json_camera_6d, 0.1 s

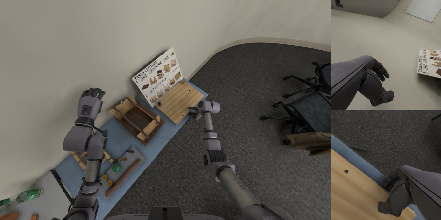R 198 5 897, -74 -22 64, 31 73 61, 39, tips 15 20 124, 23 74 125, 5 74 125, -11 40 66, -27 38 59. L -316 -59 546, -17 -46 87, -30 87 40, 36, tips 15 -22 124, 23 -72 125, 5 -72 125, -13 -72 122, -34 -73 109. Base. Head 0 67. Camera 865, 0 -39 -92
{"right": {"position": [0.198, 0.005, 0.897], "rotation": [0.602, -0.650, 0.464, 0.311, 0.726, 0.613], "gripper": 0.039, "thumb": [0.015, 0.020, 0.124], "index": [0.023, 0.074, 0.125], "middle": [0.005, 0.074, 0.125], "ring": [-0.011, 0.040, 0.066], "little": [-0.027, 0.038, 0.059]}, "left": {"position": [-0.316, -0.059, 0.546], "rotation": [0.939, 0.190, 0.286, -0.296, 0.869, 0.396], "gripper": 0.036, "thumb": [0.015, -0.022, 0.124], "index": [0.023, -0.072, 0.125], "middle": [0.005, -0.072, 0.125], "ring": [-0.013, -0.072, 0.122], "little": [-0.034, -0.073, 0.109]}, "base": [0.000, 0.000, 0.000], "head": [0.000, 1.169]}

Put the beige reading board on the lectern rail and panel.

{"right": {"position": [0.188, -0.004, 0.900], "rotation": [0.599, -0.650, 0.468, 0.298, 0.724, 0.623], "gripper": 0.040, "thumb": [0.015, 0.020, 0.124], "index": [0.023, 0.074, 0.125], "middle": [0.005, 0.074, 0.125], "ring": [-0.011, 0.040, 0.065], "little": [-0.027, 0.038, 0.059]}, "left": {"position": [-0.316, -0.060, 0.546], "rotation": [0.939, 0.190, 0.286, -0.296, 0.869, 0.396], "gripper": 0.036, "thumb": [0.015, -0.021, 0.124], "index": [0.023, -0.072, 0.125], "middle": [0.005, -0.072, 0.126], "ring": [-0.013, -0.072, 0.122], "little": [-0.033, -0.073, 0.109]}, "base": [0.000, 0.000, 0.000], "head": [0.002, 1.169]}
